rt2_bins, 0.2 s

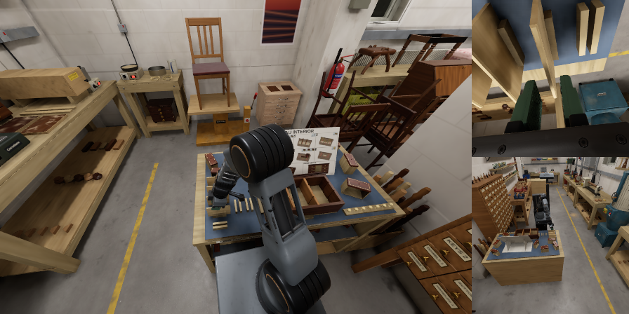R 403 174 883, 2 28 -96, -100 6 0, 26. Base. Head -11 45. Camera 20 151 1562, 70 -14 -70, -19 -98 0

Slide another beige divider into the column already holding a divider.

0 127 126 113 128 128 128 184 128 128 128 128 128
